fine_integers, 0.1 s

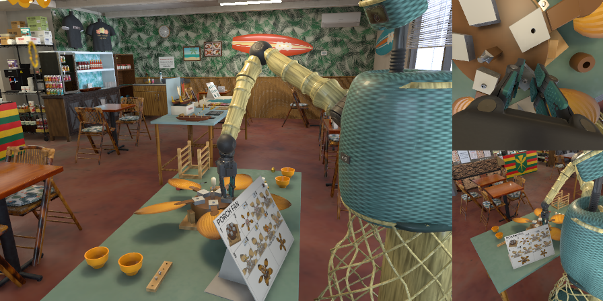R 550 -390 894, 0 0 -100, -99 -12 0, 22. Base. Camera 752 985 1491, -14 -95 -27, -99 15 -2
55001,-39021,89405,-23495,20853,11,2224,0,0,0

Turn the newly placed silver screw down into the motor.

55565,-38807,89264,-27350,15389,152,2235,0,0,3
